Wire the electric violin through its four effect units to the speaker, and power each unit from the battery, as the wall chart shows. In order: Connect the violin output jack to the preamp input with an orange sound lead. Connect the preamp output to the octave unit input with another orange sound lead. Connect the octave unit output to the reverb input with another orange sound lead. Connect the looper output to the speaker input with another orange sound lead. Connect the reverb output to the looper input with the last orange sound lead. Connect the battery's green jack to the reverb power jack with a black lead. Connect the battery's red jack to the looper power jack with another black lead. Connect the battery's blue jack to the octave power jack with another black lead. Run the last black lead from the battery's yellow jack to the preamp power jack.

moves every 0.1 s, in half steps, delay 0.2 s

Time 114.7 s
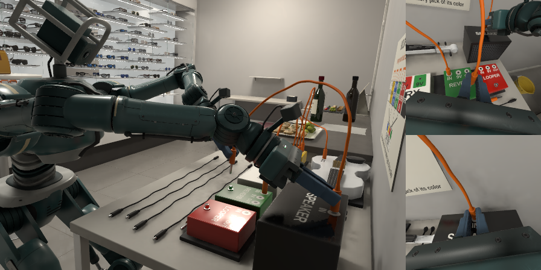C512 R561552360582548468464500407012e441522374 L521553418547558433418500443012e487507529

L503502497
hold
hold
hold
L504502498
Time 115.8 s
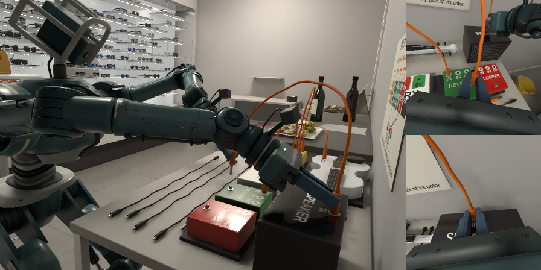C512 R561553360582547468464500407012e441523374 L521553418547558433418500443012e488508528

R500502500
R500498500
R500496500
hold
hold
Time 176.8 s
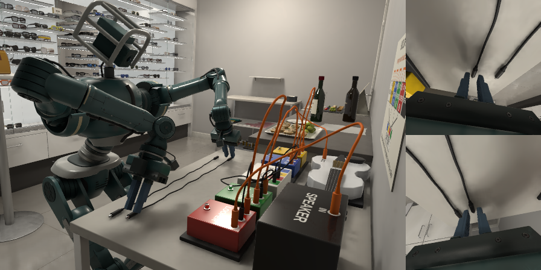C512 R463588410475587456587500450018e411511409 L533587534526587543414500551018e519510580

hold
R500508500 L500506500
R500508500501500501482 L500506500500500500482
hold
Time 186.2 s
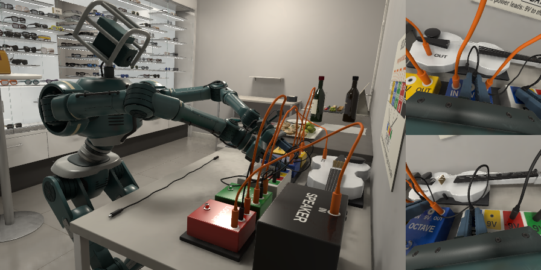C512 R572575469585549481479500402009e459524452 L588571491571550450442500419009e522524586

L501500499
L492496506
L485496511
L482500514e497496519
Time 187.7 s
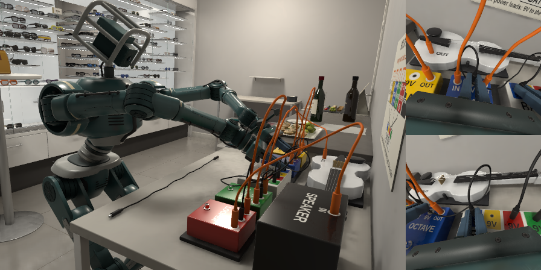C512 R572575469585549481479500402009e459524452 L585571493571550450442500419009e522523589

L493502505
L489502509
L487500512
L484500512
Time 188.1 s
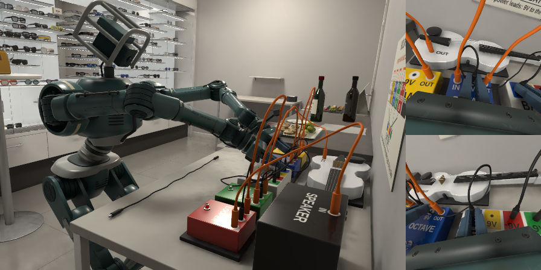C512 R572575469585549481479500402009e459524452 L585572494570550450442500419009e521523590

L484500512
L485502511
L491502508
L497502500
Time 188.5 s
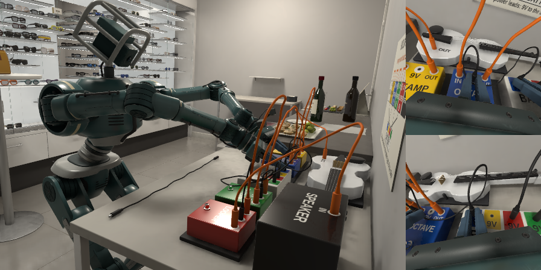C512 R572575469585549481479500402009e459524452 L581571496571550450442500419009e521524593

L509500492
L520500486e503494481
L523500483e504496477
L522498485e503494479
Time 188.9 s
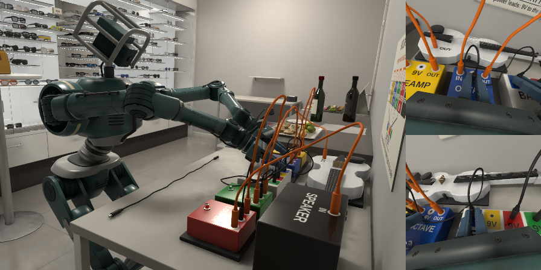C512 R572575469585549481479500402009e459524452 L581571497571550450442500418009e521524594

L515500489
L510500495
hold
L501500499
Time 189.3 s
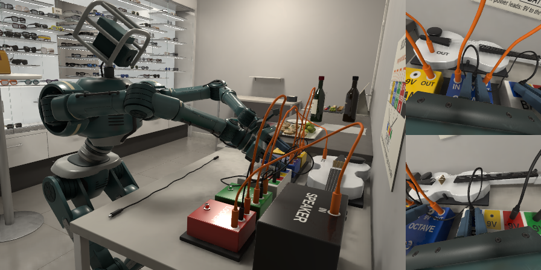C512 R572575469585549481479500402009e459524452 L585571494571550450442500419009e521523590

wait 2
L500504500
L501508501
L503516500
L503520500
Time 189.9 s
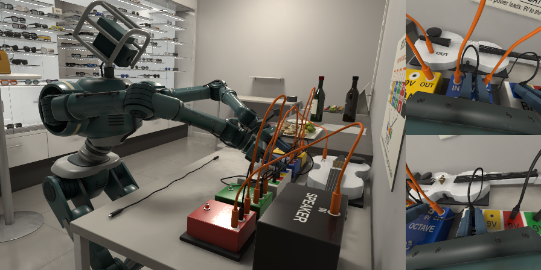C512 R572575469585549481479500402009e459524452 L585571493571550450442500419009e521523589

L500528500
L500536500
L500540500
L501542501
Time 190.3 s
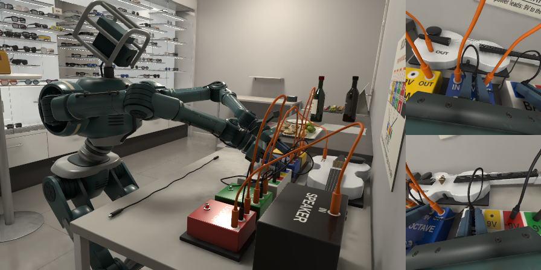C512 R572575469585549481479500402009e460524452 L585573493571549449442500419009e522525589

L500538500
hold
hold
L500518500
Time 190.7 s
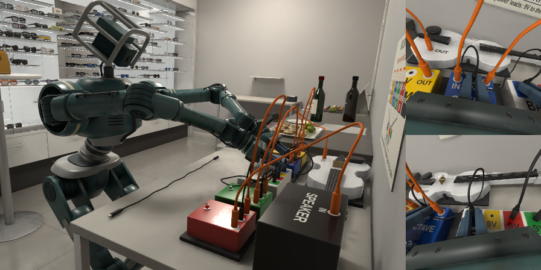C512 R572575469585549481479500402009e460524452 L585575493572547449442500419009e522527589

L500502500
L500498500e498482496
L500496500
hold
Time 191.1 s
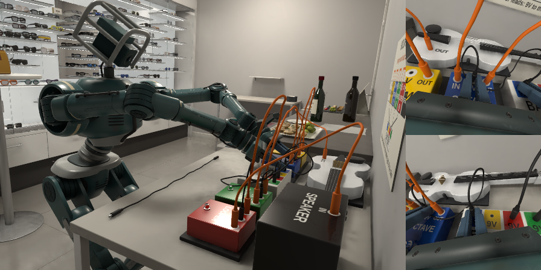C512 R572575469585549481479500402009e459524452 L585575493571550450442500419009e522526589

hold
R500508500500500503510 L500496500499500499510
R500508500500500503509 L500496500499500499509
L499496501500500500500
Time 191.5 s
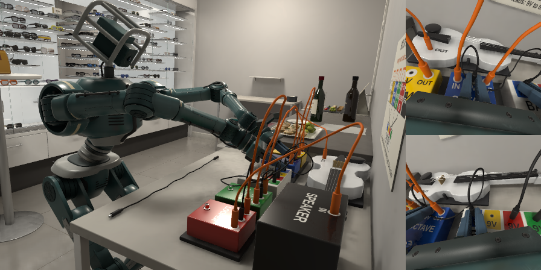C512 R572575469585549481479500402010e459524451 L585575493570550450442500419009e522525589

hold
R497504503500500503500 L497502503503500503500
R490502505502500507500 L492498506505500507500
R478496507504498514500 L479490511508500512500
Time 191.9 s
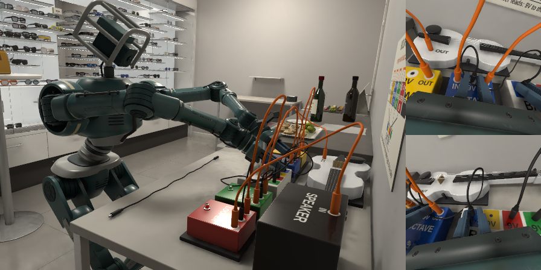C512 R572576469584550481478500402018e459524452 L585574493570550450442500419018e522524589

R462488509506498524500 L469484520512502519500
R450476509506494529500 L459478528517508523500e483450519
R440468514503488530500e473450473 L452474533517514523500e480452528
R434464514503484530500 L447472536518518522500
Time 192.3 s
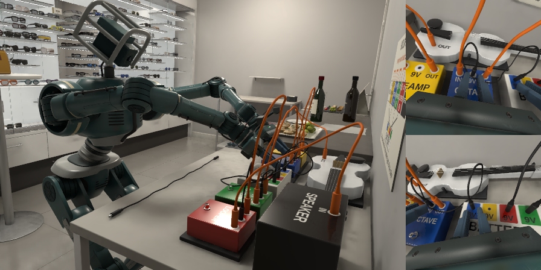C512 R566574471578561484479500402018e458520450 L580571497564561453441500419018e520519591

R430460516503480527500 L447472539517524520500
R428468506503476527500 L450478536518526519500
R426478490500476527500 L452484530519526517500
R428490473497476527500 L455494524521526516500
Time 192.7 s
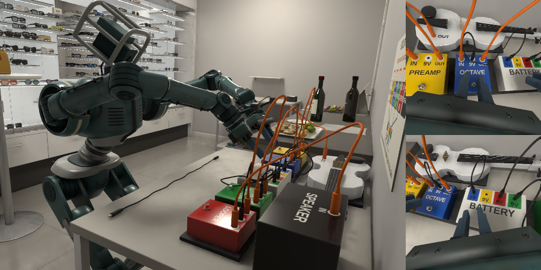C512 R551566474565576494492499400018e452510443 L569565505547576454430501429018e516512598

R427500459495476527500 L460502521522526514500
R426508451495476527500 L463506521523526513500
R428510449495476527500 L464508519523526513500
R428510449495476527500 L463508521523528513500
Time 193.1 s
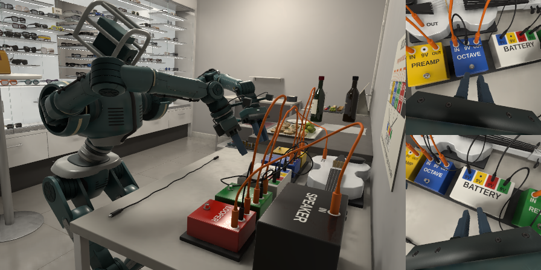C512 R536564468550587503511497401018e443508432 L560564511530586460417503444018e515511602

R426508451495478527500 L464508519525526511500e499488489
R426508448493478526500 L464508519523526510500e499486486
R428508449493476526500 L461506519522526511500
R428508449493476526500 L463508521523526513500
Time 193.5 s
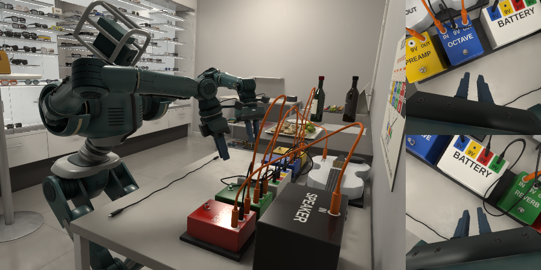C512 R520566457532595506528497404018e435509423 L553566515516595472407504462018e515510601

R426508451492478527500e470496479 L464508519525526511500
R425508449490478526500e468492482 L463508521525524508500
R425508449487478523500 L463506521524524506500
R422508447486478522500 L462506522526526501500
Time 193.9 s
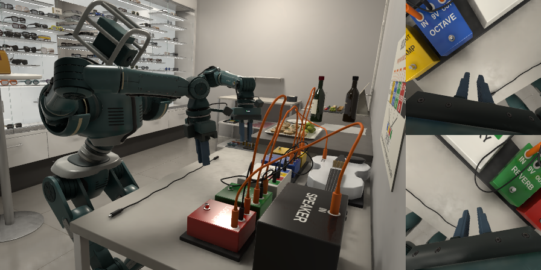C512 R504567447512599505545498411018e428509418 L545567520504599487402502481018e515508598

R423506445484478521500 L463506521525526498500
R422506444481476521500 L462508522525526498500
R422508447481476521500 L462508522525526498500
R422508447481478521500 L462508522527526497500
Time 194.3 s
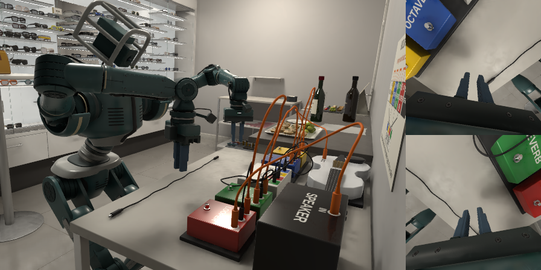C512 R488569435497600494560497420018e419508413 L537569525503600505400503501018e515506595

R422506447483478519500e454492486 L460506521527526497500
R422506447483476519500 L460506521525524498500
R423508448483478519500 L463506521524524497500
R431516452483478519500 L464512519524526497500
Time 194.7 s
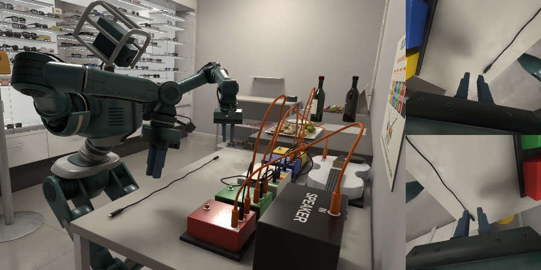C512 R471570424485597480573497432018e410507410 L529570530508597523402503521018e514503591

R442524460483480517500 L468522517524524497500e498488469
R456534469484482515500 L474536514522522496500
R469544478485486511500 L484546509518518495500
R481542486488488508500 L489546506514514494500
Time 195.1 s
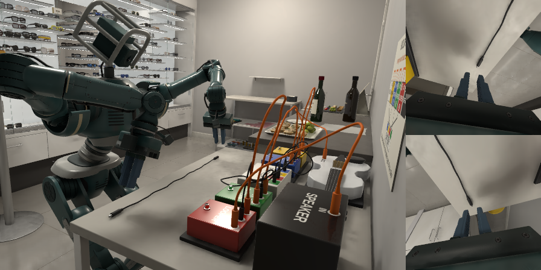C512 R457575414478591465584499445018e401509407 L522574534516591537408501538018e514500586

R488530492493492505500 L493534505510510495500
R493516496497496503500 L495520503504506498500
R496508499499498501500
L500502500500502500500
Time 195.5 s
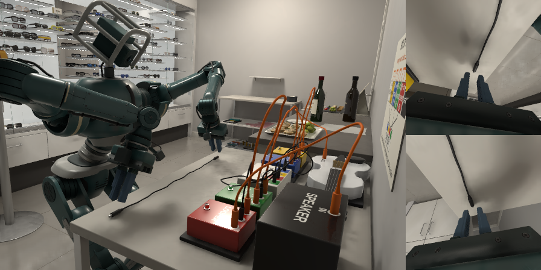C512 R453582411476587457587500452018e400512406 L519582535524587544412500547018e515502579

hold
hold
R500500500
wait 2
R500506497 L500506503
R498512496 L500512506
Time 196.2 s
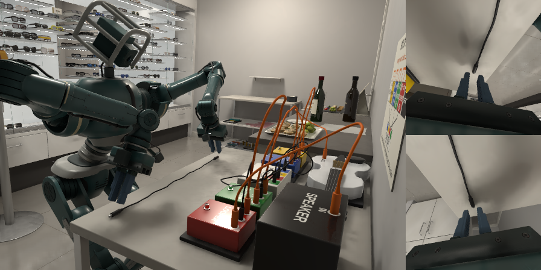C512 R452583411476587456588500452018e400512405 L519582535524587544413500549018e516502579

R498518496e503502500 L502518507
R498522496e503502500 L502522507500502500500
R500526497 L502526504
R500526500 L500524500
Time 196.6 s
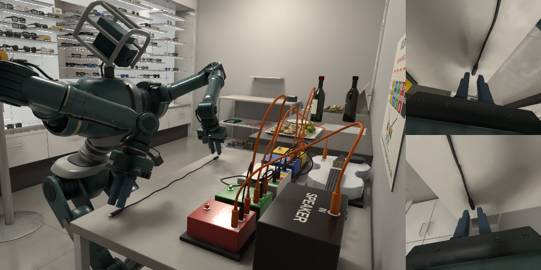C512 R452586410476587456588500452018e401513405 L519585537524587544413500549018e516504579

R500520500 L500518500
R500512500 L500514500e507514498
R500508500 L500508500e506512500
hold
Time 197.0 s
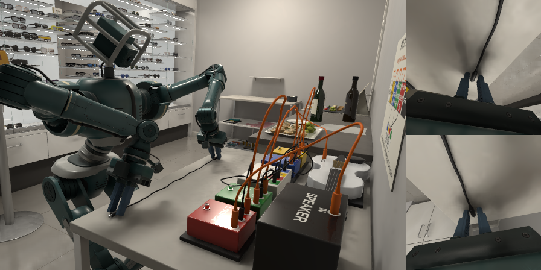C512 R452590410476587456588500452018e402514405 L520590537525587543413500549018e517506578

hold
R500508500500498500482 L500506500500500500482
hold
hold
R503508497503500500500 L505506497
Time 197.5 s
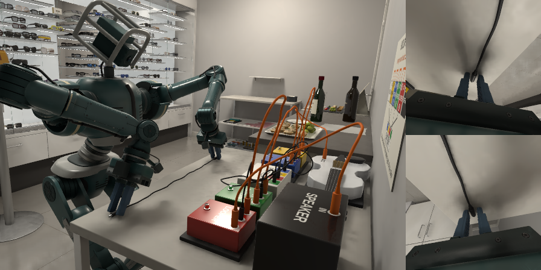C512 R452590410476586455588499452018e402514405 L519590537525586544413500549016e518507578

hold
hold
R503502497 L504500498
R503494497 L503492497
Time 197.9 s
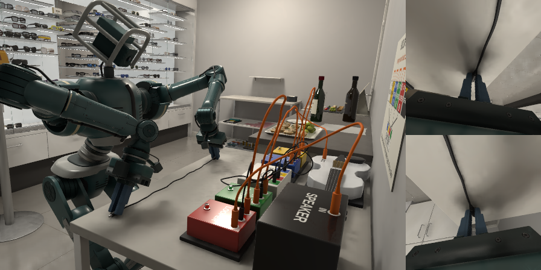C512 R452590411476586456588500453009e402514405 L519590537525586544413500549009e518507578

R504478501501502499500 L504476498497498500500
R507460507503504497500 L507456501496494502500
R518452513505508494500 L514450505492490503500
R529454518511516491500 L525454508486482504500
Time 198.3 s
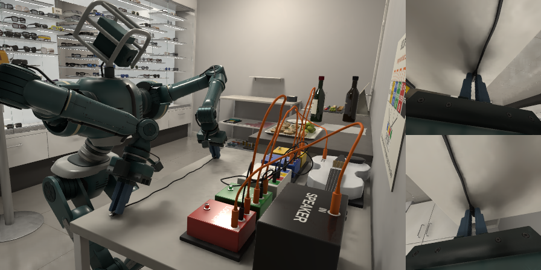C512 R453588410476587456588500452009e401514405 L520588537525587543413500549009e517506580

R540456522515522486500 L535458512480476504500
R544458526516522485500 L539460513476474506500
R546460527517524483500 L541460515476474506500
R547460528519524485500 L541460515476474506500
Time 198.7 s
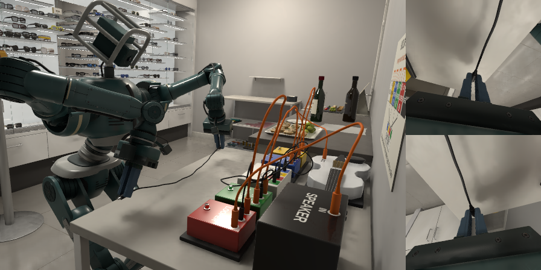C512 R458578414478591465582498443009e402511406 L524578538517591537407502538009e515504590

R547460526517524483500 L539460513478474504500
R547460526517524483500e510486509 L539460513478472504500
R546460527517524483500e512486511 L538462515478474504500e487504536
R547462528517524483500e512490508 L538464515478474504500
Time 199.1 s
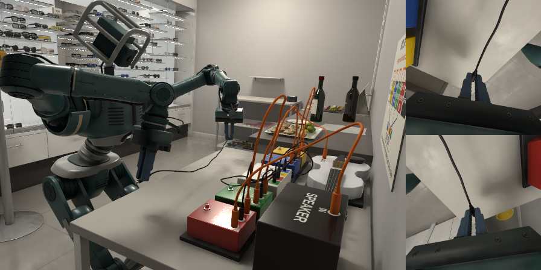C512 R468569420485597481570497429009e405509408 L533569541507597522402503518009e513506602

R549468533516524482500e513492506 L538468515477474501500
R549478538513524479500 L536478513479472500500
R551486542509526478500 L535486512480472496500
R549494544506526478500 L533492511480472493500
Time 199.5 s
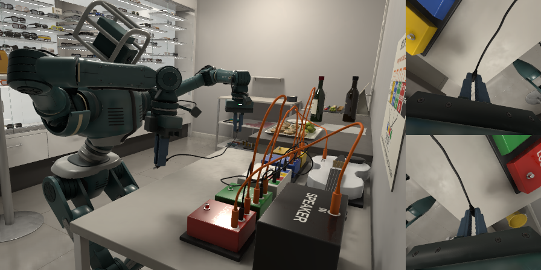C512 R478561426495600495556499417009e408506410 L541561544501600506400501498009e510508609

R551496545506526478500 L532496512480472490500
R551496548507526477500 L532498512480470490500
R551496548507524477500 L532498512481470491500
R551496548506524478500e521488516 L531496514481472491500
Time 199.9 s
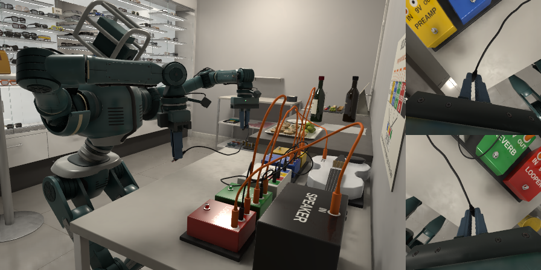C512 R489559435510599500539496408009e412505411 L548559546506599491403504477009e508511616

R551496545506526478500e522486517 L532496515481472491500
R552496546506526478500e522488517 L533498514478472491500
R551496545507526477500 L532496512478472491500
R552496546507526477500 L532496512481472491500
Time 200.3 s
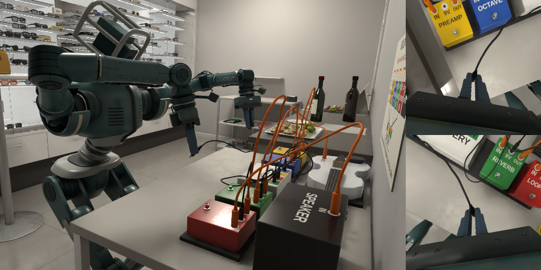C512 R500558446526596501520496402009e417503414 L555558549515597479410505456009e505515622

R552496544504524477500 L533496508482472490500
R558498538503524476500 L535498499481472488500
R564498533500522473500 L539500489479474484500
R570500527497520473500 L541502478482476481500
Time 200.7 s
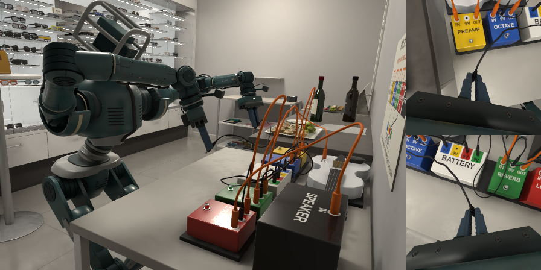C512 R511558455542591499500499400009e423501419 L562557551527591469422502438009e502520627

R572502524495520472500 L542502471485478478500e505498494
R574502523495520472500 L545502465483478477500e508490488
R571502523495518472500 L543502463483478477500
R572502521494518471500e549502554 L542502465483478477500
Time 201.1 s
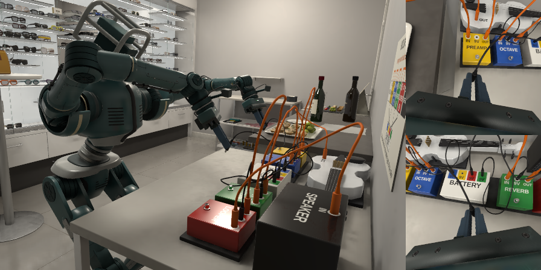C512 R526558462558581490484499401009e432499427 L571558546544582464435502424009e503521627

R570508514493516472500 L545506465483482477500e517512483
R566512507493512472500 L544512462484486475500
R561518498493506475500 L544520462486492477500
R555522490493502475500 L541522459486496477500
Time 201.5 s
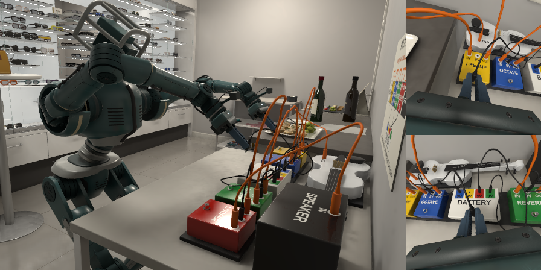C512 R541559466571567479472499404009e443500437 L580558538562568462447501415009e506520623

R545520489493500481500 L535522467490498481500
R529516491496500486500 L524518476494500486500
R515508495497500492500 L513508488495500490500
R505504497 L507502495
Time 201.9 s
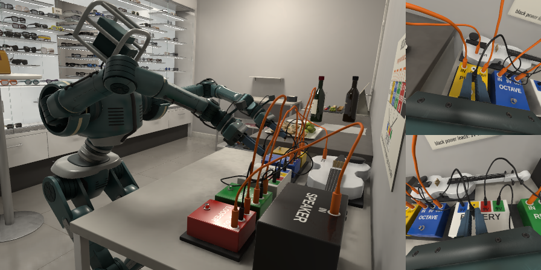C512 R553563465580554474469500405009e449507441 L589563530573554458451500413009e511523618

hold
R501500499 L500502500
hold
hold
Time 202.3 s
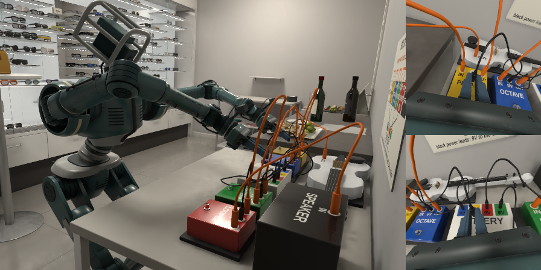C512 R555564464582550473469500405009e450509442 L591564528575550457451500413009e512525616

hold
hold
R511504497 L511502494
R525508493 L523506486
R540514488e518520519 L537510477
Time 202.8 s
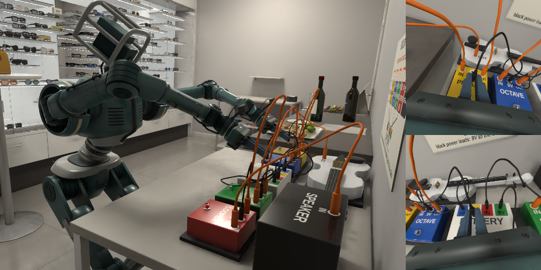C512 R556564464582550473469500405009e451509442 L591564528575550457451500413009e512525616

R547518486e521526524 L545512473
R542518486 L541514475
R529518491 L532516483
R514516496 L515514492
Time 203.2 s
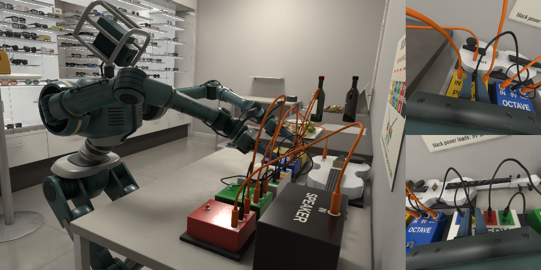C512 R564567462582551473469500405009e454514445 L599567523575550457451500413009e515524609

R506518500 L504518498
R500520500 L500520500
R500520500 L500520500e502500494
R500520500 L500520500e502500494
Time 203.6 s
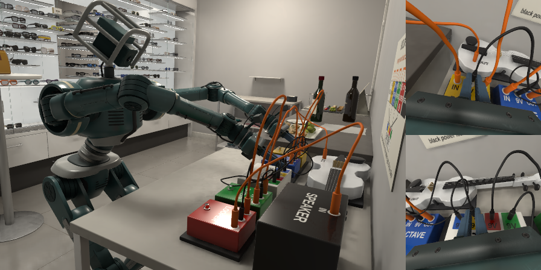C512 R567571461582550473469500405009e456518447 L602571521575550457451500413009e518526605

R500522500 L500522500e503508497
R500530500 L500530500e504512496
R500536500501500501500 L500538500e503514497
R501540499 L500542500e503516497
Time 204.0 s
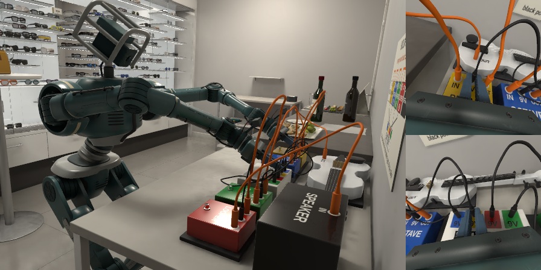C512 R567574461583549473469500405009e457520447 L602573521576548457451500413009e518527604

R501544499 L500544500505502507500
L500540500
hold
hold
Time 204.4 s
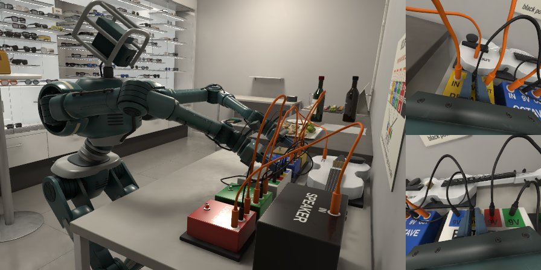C512 R567575461584547473469500405009e457522447 L602575521577547456450500413009e518529604

R503518500 L500518500
R503504500 L500504500
R501500499 L501498499
R501496499 L501496499
hold
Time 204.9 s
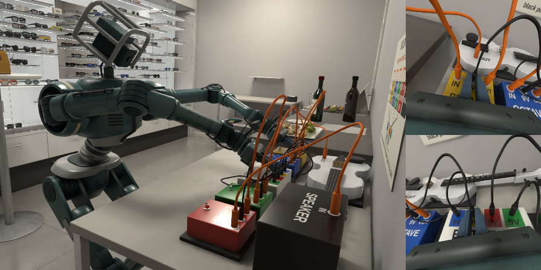C512 R567575461583549473469500405009e457522447 L602575521576549457450500413009e518528604

hold
R500496500500500500510 L500496500499500499510
R500496500499500499509 L500496500499500499509
hold
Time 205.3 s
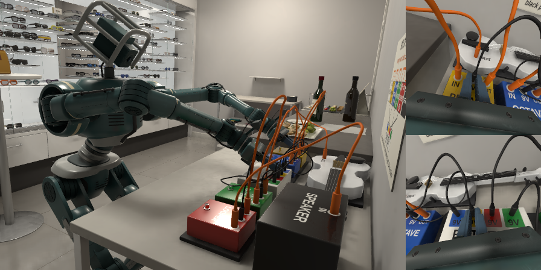C512 R567575461582550473469500405009e457521447 L602575521575551457450500413009e518527604

R500504500500500500500
R497502500502500504500 L497502503501498501500
R490496505502500507500 L490496505505498507500
R478490507505500512500 L481490510506500514500
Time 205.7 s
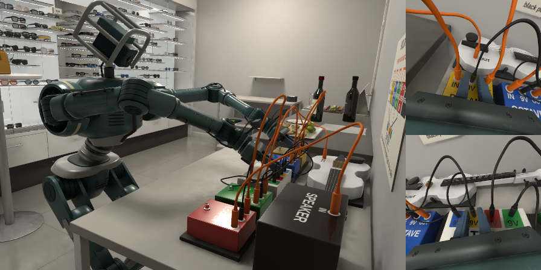C512 R567575461582550473469500405018e457521447 L602574521575550457450500413018e518527604

R464486511508500521500e488464492 L468484515510500519500
R451476516509500526500e481454491 L455478524511500523500e486474522
R442468520509500526500e477452487 L445468529513500525500e482482532
R432464522508500524540 L435462534511502523540e477484538
